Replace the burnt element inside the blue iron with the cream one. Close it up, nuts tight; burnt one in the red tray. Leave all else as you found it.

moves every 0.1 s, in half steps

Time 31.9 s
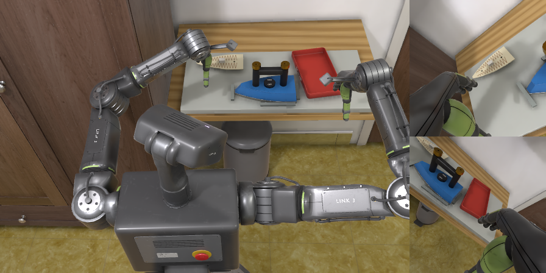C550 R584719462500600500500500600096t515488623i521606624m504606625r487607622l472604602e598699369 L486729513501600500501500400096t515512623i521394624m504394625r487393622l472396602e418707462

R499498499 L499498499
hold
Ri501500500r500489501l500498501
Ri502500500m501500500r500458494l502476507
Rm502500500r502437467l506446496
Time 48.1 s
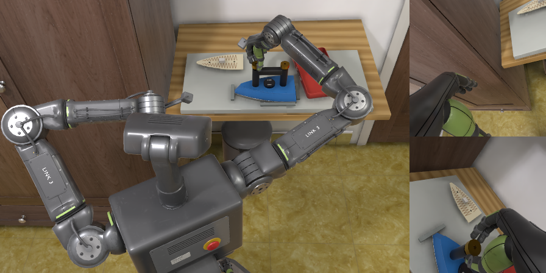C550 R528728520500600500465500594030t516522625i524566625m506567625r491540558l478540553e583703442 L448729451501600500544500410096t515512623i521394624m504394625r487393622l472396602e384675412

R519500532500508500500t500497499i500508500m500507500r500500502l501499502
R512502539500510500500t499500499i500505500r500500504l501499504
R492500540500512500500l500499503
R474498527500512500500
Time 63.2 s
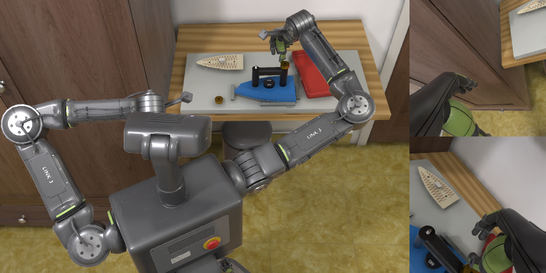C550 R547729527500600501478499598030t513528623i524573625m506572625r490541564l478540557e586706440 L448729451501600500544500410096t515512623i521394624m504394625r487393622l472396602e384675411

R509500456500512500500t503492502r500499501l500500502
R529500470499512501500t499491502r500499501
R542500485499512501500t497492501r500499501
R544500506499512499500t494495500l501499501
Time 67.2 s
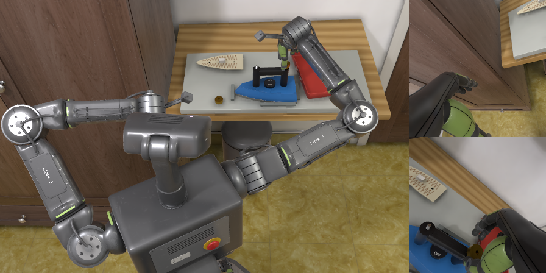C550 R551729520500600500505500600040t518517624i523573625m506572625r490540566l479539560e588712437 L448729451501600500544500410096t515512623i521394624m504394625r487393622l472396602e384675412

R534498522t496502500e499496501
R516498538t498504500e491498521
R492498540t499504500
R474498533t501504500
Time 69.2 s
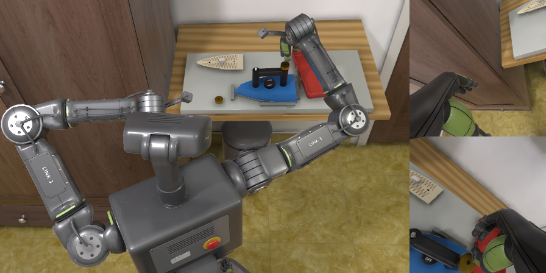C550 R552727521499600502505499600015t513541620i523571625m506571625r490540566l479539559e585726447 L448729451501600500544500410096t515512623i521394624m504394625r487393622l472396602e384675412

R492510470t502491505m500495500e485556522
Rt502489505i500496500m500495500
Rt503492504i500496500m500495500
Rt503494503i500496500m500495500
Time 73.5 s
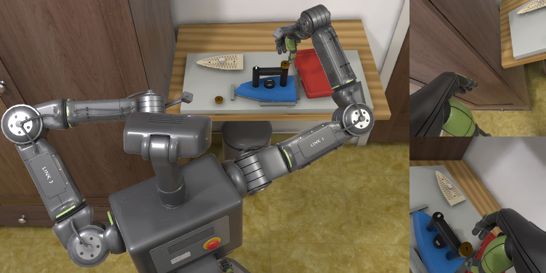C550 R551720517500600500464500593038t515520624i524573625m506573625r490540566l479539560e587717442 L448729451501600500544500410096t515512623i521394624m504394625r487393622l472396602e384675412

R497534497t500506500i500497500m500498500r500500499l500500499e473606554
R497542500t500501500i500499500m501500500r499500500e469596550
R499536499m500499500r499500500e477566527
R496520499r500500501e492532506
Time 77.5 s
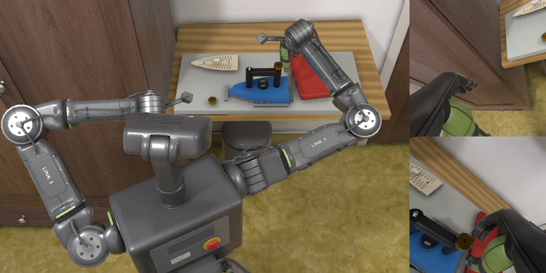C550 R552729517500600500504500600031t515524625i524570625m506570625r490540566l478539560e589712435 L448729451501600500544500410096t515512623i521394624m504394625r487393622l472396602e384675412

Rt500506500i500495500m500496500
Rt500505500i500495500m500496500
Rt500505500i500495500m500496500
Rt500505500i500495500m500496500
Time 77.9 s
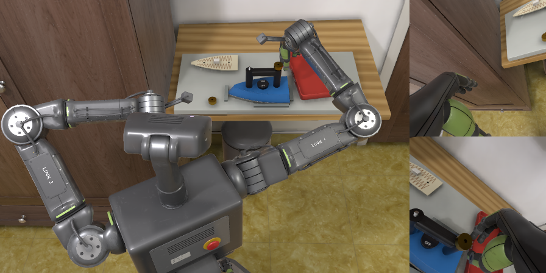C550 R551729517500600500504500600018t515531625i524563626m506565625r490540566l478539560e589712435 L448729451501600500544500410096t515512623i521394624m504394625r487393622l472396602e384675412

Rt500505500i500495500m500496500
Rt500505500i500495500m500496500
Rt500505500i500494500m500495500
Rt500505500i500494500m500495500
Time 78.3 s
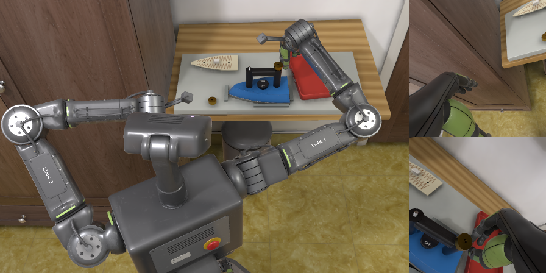C550 R551729517500600500504500600006t515537625i524558626m506559625r490540566l478539560e589712435 L448729451501600500544500410096t515512623i521394624m504394625r487393622l472396602e384675412

Rt500506499i500499499m500495500
Rm500495500
R497496497500492500500m500495500
R497496497500454500500i499498500m500500499
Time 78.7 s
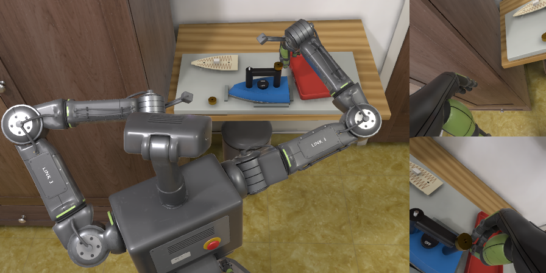C550 R551729517500600500502500600000t515542624i524557625m506553625r490540566l478539560e589712435 L448729451501600500544500410096t515512623i521394624m504394625r487393622l472396602e384675412

R499494499500422500500t500506498i499494499m500499498r500500499l501500498
R497492500500440500500t501514495i498490497m500495497r500500497l501500497
R494492497t502518492i498486495m500492496
R494492494500494500500t501511495i498490496m499494497r500500497l501500497
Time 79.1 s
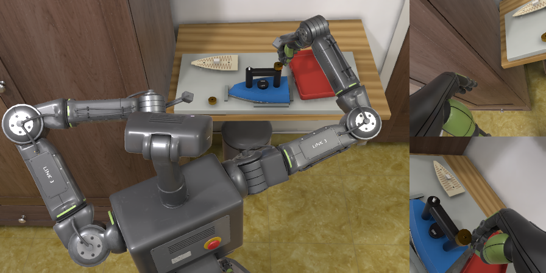C550 R552728518500600500465500594000t516547623i524556626m506553624r490540564l479540558e589715435 L449729451500600500544500410096t515512623i521394624m504394625r487393622l472396602e384675411

Rt500502499i499495498m499498499r500500497
Rt499498501i499498499m500500501r500500497l500500498
Rr500500497l500500498
R494492497i500497499r500501499l500501498 L498498496
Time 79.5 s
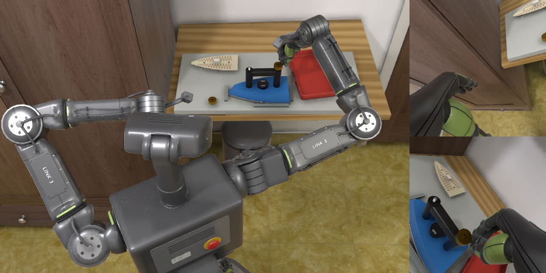C550 R552728517500600500464500593000t516545623i523556626m506553625r490540560l479540555e589715435 L448729451501600500544500410096t515512623i521394624m504394625r487393622l472396602e384675411

R501482499m500499499l500501499 L497498480
R506468500l500500501 L495500465
R506462500l500500501e484540548 L495502456
R503464503500502500500e466568579 L497502453499500499500
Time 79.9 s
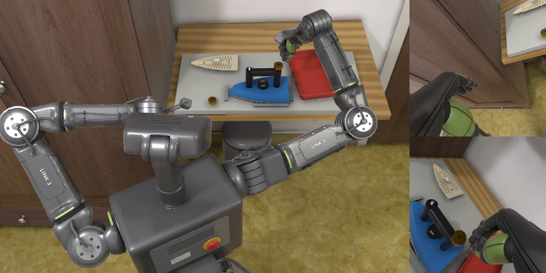C550 R553722517500600501463499593000t516545623i524555625m506553625r490541560l478540554e588719441 L448729444501600500544500410096t515512623i521394624m504394625r487393622l472396602e383674410

R500464503500504500500e455562585 L497502453496500499500
R494472500499514499500t499497500i500501500m500502500r500500501l500500501 L497508445494500497500
R491482497499526499500t499487501i501509501m500511501r500500502l500500502 L496516435490500496500
R490492493500534500500t499478501i502516500m500516500r500498503 L496522444487500493500
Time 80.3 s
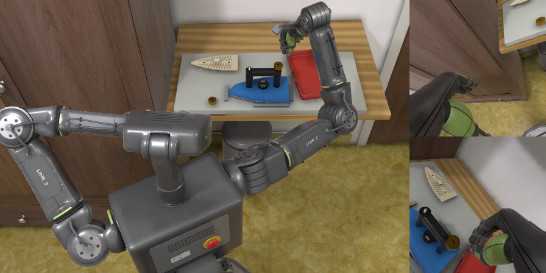C550 R553717518500600500473500596001t515541624i524558625m506557625r490541561l478540555e581727454 L448731432503600496543495410096t515512623i521394624m504394625r487393622l472396602e381672407

R491496495500536500500t500479501i500516500m500517501r500498503l500500502 L496520466487500493500
R490500499499536499500t500487500m500510500r500499503e497494503 L500514486490500496500e497510506
R489500500500538500500l500500502 Le501508501
R491500497500538500500r500501502l501499502e496498510
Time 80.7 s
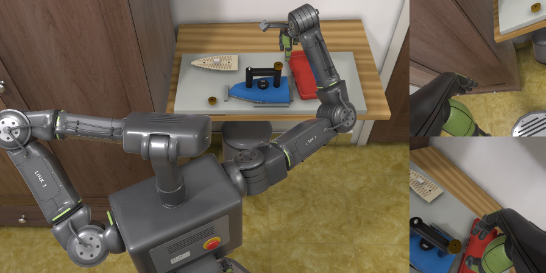C550 R551717517500600501502500600037t515521624i524573625m506573625r490539565l478540558e580727455 L448735428506599489543488411096t515512623i521394624m504394625r487393622l472396602e380674408

R490500496500536500500l501499502e496490504 Le503498503
R490498496500532500500e501482499 Le503500503
R493500496500528500500e503480494 Le501504501
R493498496500526500500e504476493 Le503502500
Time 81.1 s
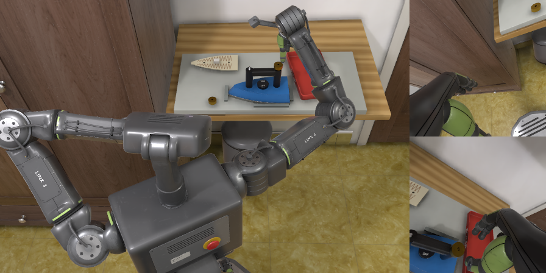C550 R549717517500600500526500596038t515520624i524573625m506573625r490540566l479539560e579724456 L448735428506599489543488411096t515512623i521394624m504394625r487393622l472396602e380674408

R491498497500524500500e503474491
R493500499500522500500e501474493
R493500499499522499500e501476493
R494500497499522499500e500472492
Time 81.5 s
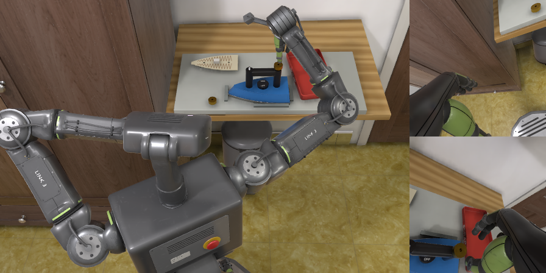C550 R548718516500600500543500590038t515520624i524573625m506573625r490540566l479539560e580718454 L448735428506599489543488411096t515512623i521394624m504394625r487393622l472396602e380674408

R493500496500522500500e501468490
R493498496500524500500e502460486
R491498497500528500500e498458490
R491500497500532500500e494456492
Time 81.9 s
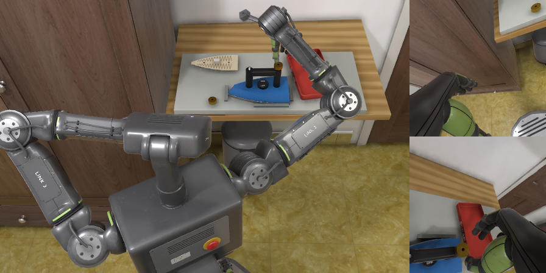C550 R547718516500600500557500582038t515520624i524573625m506573625r490540566l479539560e580710452 L448735428506599490543488411096t515512623i521394624m504394625r487393622l472396602e380674408

R491500497500534500500e488446492
R491500497500534500500e486450495
R494500497499526499500e489466497
R497500497499512499500
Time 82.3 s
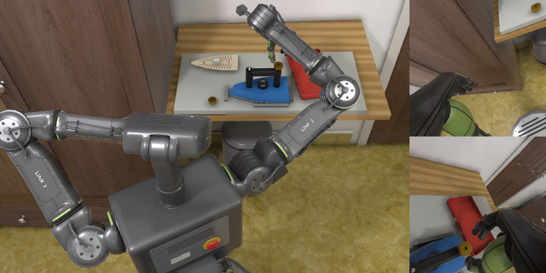C550 R546718516500600500577500564038t515520624i524573625m506573625r490540566l479539560e577700451 L448735428506599489543488411096t515512623i521394624m504394625r487393622l472396602e380674408

R499498499
hold
hold
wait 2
L496500499
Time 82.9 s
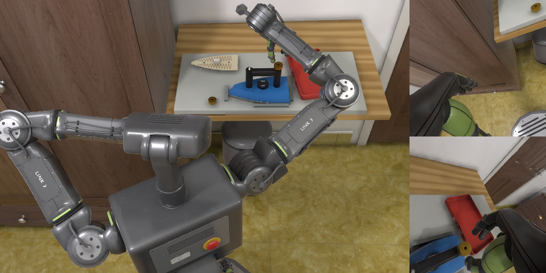C550 R546718516500600500577500563038t515520624i524573625m506573625r490540566l479539560e577700451 L448735428506599489543488411096t515512623i521394624m504394625r487393622l472396602e380674408

hold
L497500500
hold
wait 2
R496498499 B500500499
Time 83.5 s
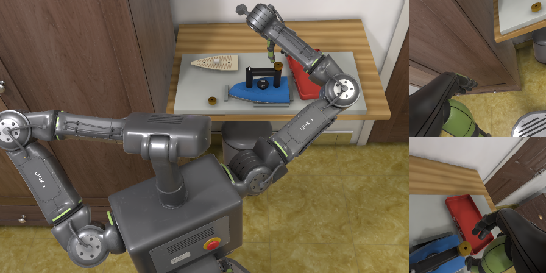C550 R546718516500600500577500563038t515520624i524573625m506573625r490540566l479539560e577700451 L447735428506599489543488411096t515512623i521394624m504394625r487393622l472396602e380675408

R492498500 B501500497
R487498502500498500500 B501500495
R485498505500496500500 B502499492
R480498506500496500500 B502499490
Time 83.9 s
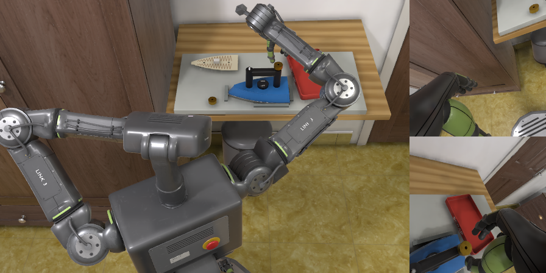C550 R545718516500600500577500563038t515520624i524573625m506573625r490540566l479539560e577699451 L448735429506599489542488410096t515512623i521394624m504394625r487393622l472396602e380675410

R478498506500496500500 B502499489
R472498506500494500500 B503500487
R469496506501494501500 B503499485
R465496508501494501500 B503499484
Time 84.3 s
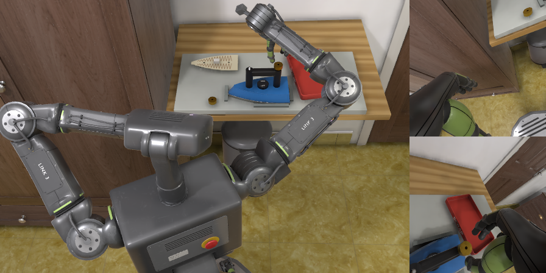C550 R545718516500600500577500563038t515520624i524573625m506573625r490540566l479539560e577696450 L450735431505599489538488408096t515512623i521394624m504394625r487393622l472396602e381675414

R463498509500492500500e483478506 B504499482
R463498509500492500500 B505499480
R459496511501492499500 B504499479
R458500512500492500500 B504499479
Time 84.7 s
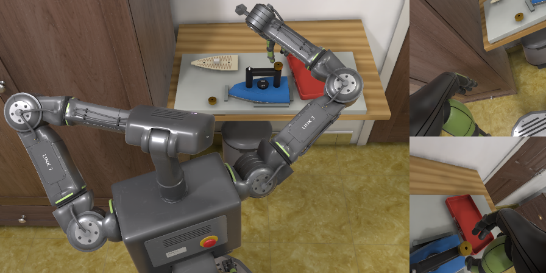C550 R545718516500600500577500563038t515520624i524573625m506573625r490540566l479539560e577692447 L453735434504599489532488406096t515512623i521394624m504394625r487393622l472396602e383675421

R456498511500490500500 B505499478
R455496510500490500500 B505498477
R455498512500490500500 B505498477
R455498512501490501500 B505499477
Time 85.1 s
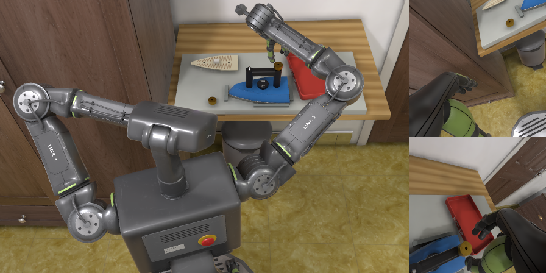C550 R545718516500600500577500564038t515520624i524573625m506573625r490540566l479539560e577688446 L457735437504599489526488404096t515512623i521394624m504394625r487393622l472396602e387675430

R454498511501490501500 B505499476
R451496511500490500500 B505499476
R454498511500492500500e475480515 B505498477
R458498512500492500500 B505498478
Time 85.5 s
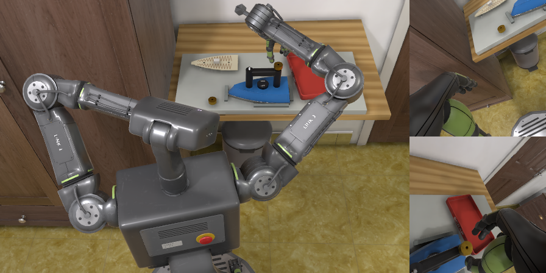C550 R545718516500600500577500564038t515520624i524573625m506573625r490540566l479539560e576685444 L461735440503599488519488403096t515512623i521394624m504394625r487393622l472396602e390674438

R459498511500492500500 B505499478
R461498509500492500500 B504499479
R459496508501492501500 B504499481
R463496507501492501500 B504499482
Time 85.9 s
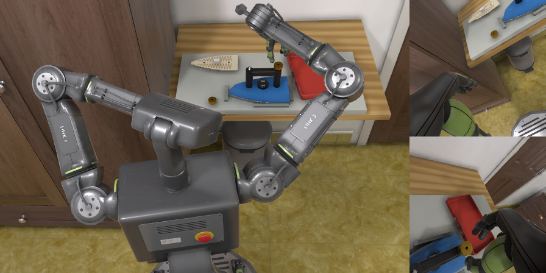C550 R545718516500600500577500563038t515520624i524573625m506573625r490540566l479539560e576682443 L465735443502599488513488402096t515512623i521394624m504394625r487393622l472396602e394674445

R468498508500492500500 B504499483
R469498509500494500500 B503499484
R473498508500494500500 B503499486
R477496503 B502499488
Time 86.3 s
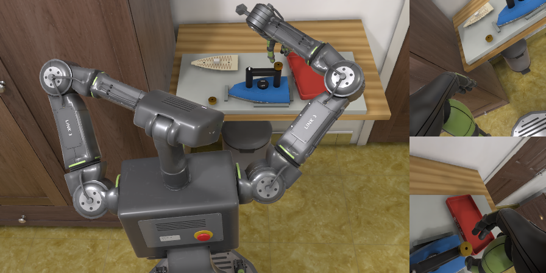C550 R545718516500600500577500564038t515520624i524573625m506573625r490540566l479539560e575681442 L468735445502599488508488401096t515512623i521394624m504394625r487393622l472396602e398674450

R480496503500496500500 B502500491
R483498500 B502500493
R486498500500498500500e493494499 B501500494
R492498500 B501499496
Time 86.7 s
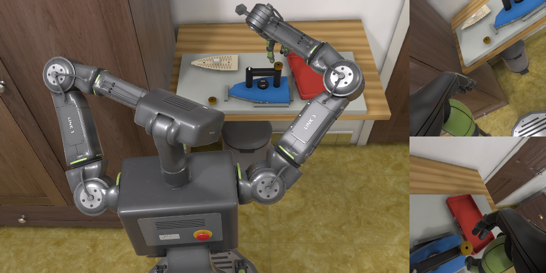C550 R545718516500600500577500563038t515520624i524573625m506573625r490540566l479539560e575680442 L469735445501599488506488401096t515512623i521394624m504394625r487393622l472396602e399675452

hold
R499496499
hold
hold
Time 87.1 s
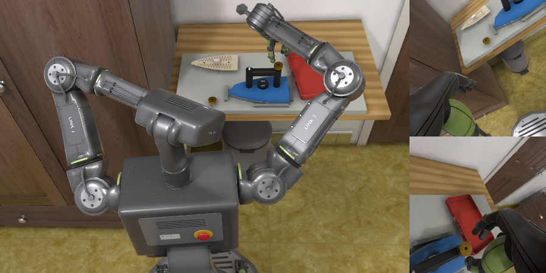C550 R545718516500600500578500563038t515520624i524573625m506573625r490540566l479539560e575680441 L470735446501599488506488401096t515512623i521394624m504394625r487393622l472396602e399675453

hold
hold
hold
R499520499
R499540501
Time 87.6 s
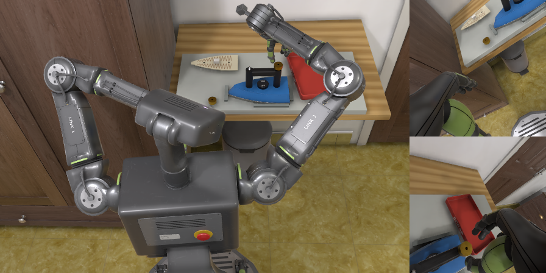C550 R545720516500600500578500563038t515520624i524573625m506573625r490540566l479539560e575681442 L470735445501599488506488401096t515512623i521394624m504394625r487393622l472396602e399675453

R499546501500498500500
R499540499
R497522497
hold
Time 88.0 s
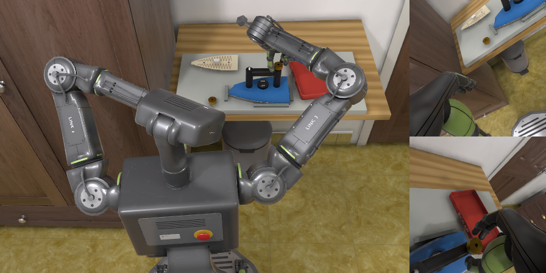C550 R546728516500600500577500564038t515520624i524573625m506573625r490540566l479539560e577684443 L470735446501599488506488401096t515512623i521394624m504394625r487393622l472396602e399675453

hold
R499496499t500505500i500495500m500495500
hold
Rt500505500i500495500m500495500
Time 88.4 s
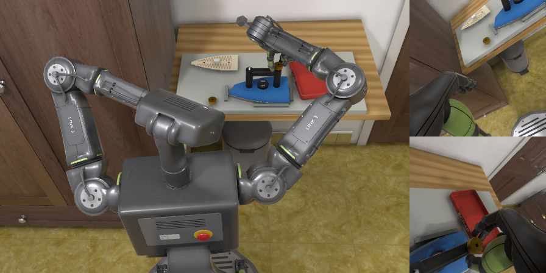C550 R546729516500600500577500564029t515524624i524569625m506569625r490540566l479539560e577684443 L470735446501599488506488401096t515512623i521394624m504394625r487393622l472396602e399675453

Rt500504500i500495500m500495500
Rt500504500i500495500m500495500
Rt500504500i500494500m500498500
Rt500499500i500497500m500501500
Rt500507498i499497499m500496498r500500499l500500499
Rt501514496i498494498m500493497r500500497l500500497
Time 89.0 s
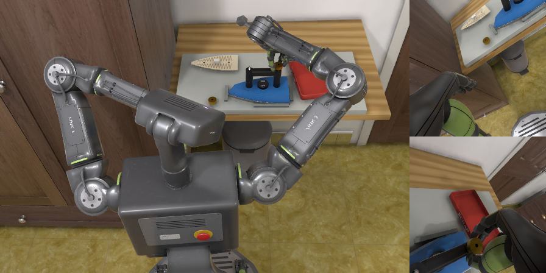C550 R546728516500600500577500564023t515527624i524564626m506566625r490540566l479539559e577684443 L470735446501599488506488401096t515512623i521394624m504394625r487393622l472396602e399675453

Rt501515496m500492498
R497498497500492500500i499493498r500500497l501500497
R499496499500454500500r500500497e532516475
R499496499500414500500r500500497l501501498
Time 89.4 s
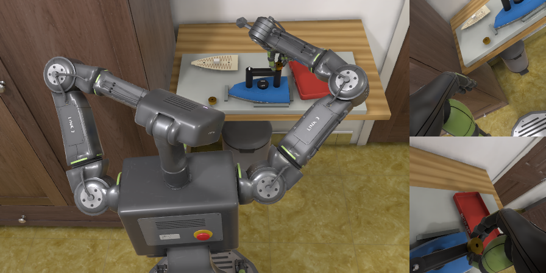C550 R545729516500600499567501575021t515528624i524564626m507565625r491540562l479539556e580685440 L470735446501599488506488401096t515512623i521394624m504394625r487393622l472396602e399675453

R500496497501394501500r500500497l500500498
R500498497501390501500t501515496i499493498m499492497r500500497l500500498e556560459
R499498499503394500500t501517495i499492497m499491496l500500498
R499496499503402500500t501520494i498490497m499490496r499501498l500501498
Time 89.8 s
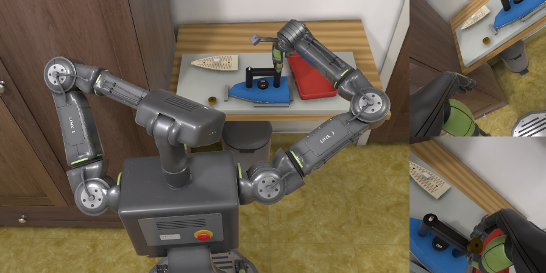C550 R545729516500600499492501600021t516528624i524564625m506565625r491540558l479540553e592698432 L470735445501599488506488401096t515512623i521394624m504394625r487393622l472396602e399675453

R499494499501434501500
R499492499500474500500l500501499
R499490499t500520494r500501499l500501499
hold
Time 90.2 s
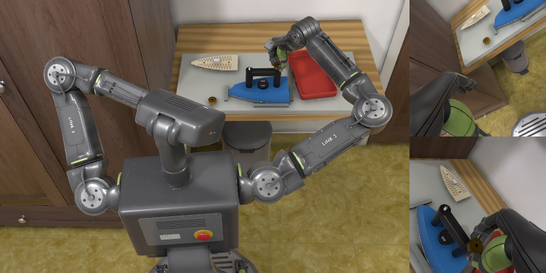C550 R545728516500600499463501593021t516528624i523564626m506564625r490541557l478541551e593701432 L470735446501599488506488401096t515512623i521394624m504394625r487393622l472396602e399675453

hold
R499496501t499517495i499492497m500492497r500501500
R497498503t500507498i500496499m500497499
R496498504t500499500i500501500m500501500r500499500
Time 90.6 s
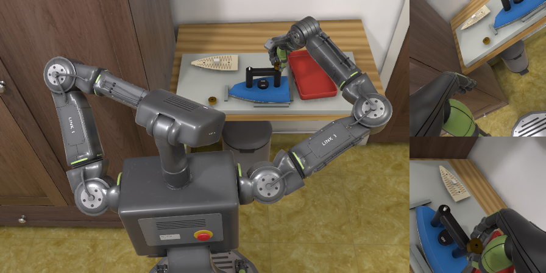C550 R545728517500600500464500593022t516527624i524564625m506565625r490542557l478542551e593701433 L470735445501599488506488401096t515512623i521394624m504394625r487393622l472396602e399675453

R496498510t500498500i500503500m500503500r500499500
R508500521500504500500t500497500i500506500m500505500
R518500531500508500500t499497499i500508500m500507500r500499502l500499503
R509500539500510500500t499499499r500501505e484484520
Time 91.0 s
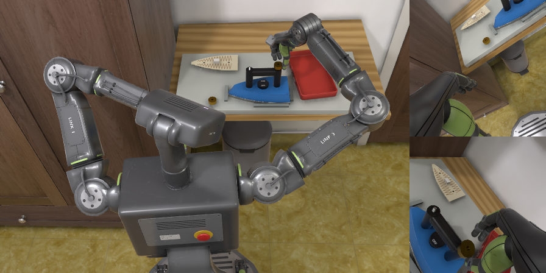C550 R548728522499600500467500595037t515519625i524571625m506571625r490540558l478541553e592700435 L470735445501599488506488401096t515512623i521394624m504394625r487393622l472396602e399675453

R492502540500512500500r500500505l501498504
R474500527500512500500t501503499l501499504
R461500512499512499500r500500502l500499504
R459498491499512499500t504501500r500500502l500500504
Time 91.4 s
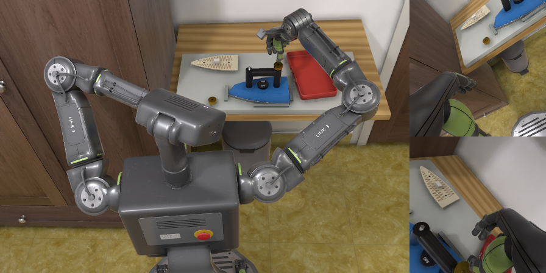C550 R543728527500600500476500597033t512524623i524573625m506572625r490540563l479539558e587696440 L470735446501599488506488401096t515512623i521394624m504394625r487393622l472396602e399675453

R465500473500510500500t505499501m501500500r500500502l500500502
R486502459500510500500t504496502r500500502
R506500456500512500500t502495502r500500502
R523498467500512500500t500496501
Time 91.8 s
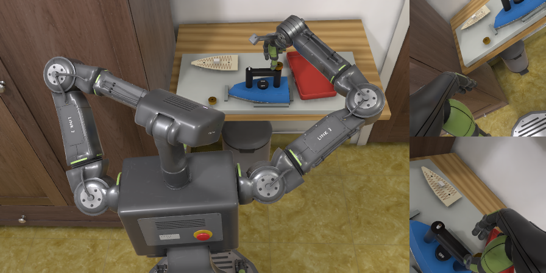C550 R541728520500600500484500599037t518521625i524573625m507572625r490540565l479539559e589696436 L470735445501599488506488401096t515512623i521394624m504394625r487393622l472396602e399675453

R535498481499512499500t498497500e515506476
R538498501499510499500t497499500e508502486
R534498519500510500500t497501500
R519500532500510500500t498503500
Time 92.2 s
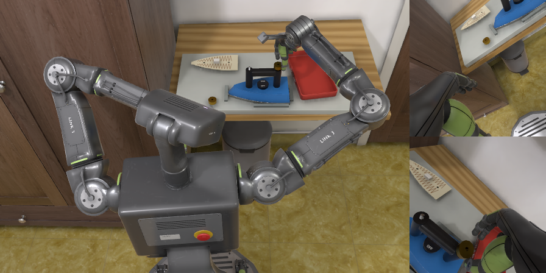C550 R549728521499600500492500600039t515518625i524573625m507572625r490540566l479539559e591697433 L470735445501599488506488401096t515512623i521394624m504394625r487393622l472396602e399675453

R502500538500510500500
R481496534500512500500t500503499
R465496522500512500500t502503499
R460496501501510499500
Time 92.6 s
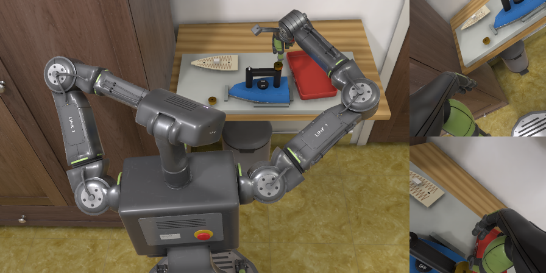C550 R547728528499600500500500600034t512523624i524573625m507572625r490540566l479539559e586694439 L470735446501599488506488401096t515512623i521394624m504394625r487393622l472396602e399675453

R463498481501510499500t503498500
R474498464t503496501e502490486
R492498454t501494501
R515498459t499494501
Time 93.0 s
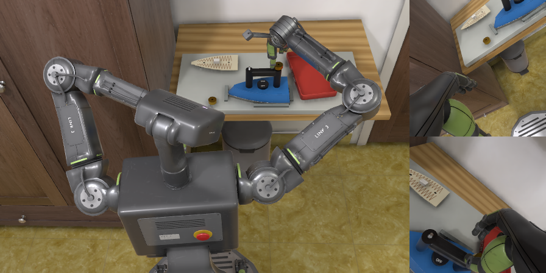C550 R542728520500600500504500600036t518522624i524573625m507572625r490540566l479539559e587693437 L469735445501599488506488401096t515512623i521394624m504394625r487393622l472396602e399675453

R532498472
R538498495t497498500
R533498509
R503498494t498502500
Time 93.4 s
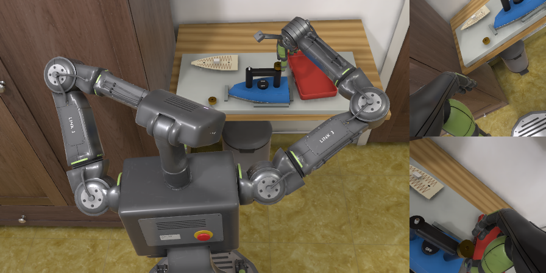C550 R549728519500600500504500600039t515518624i524573625m507572625r490540566l479539559e591696433 L470735445501599488506488401096t515512623i521394624m504394625r487393622l472396602e399675453

R473498474t500502500
R473498477500500500500t500503500
hold
hold
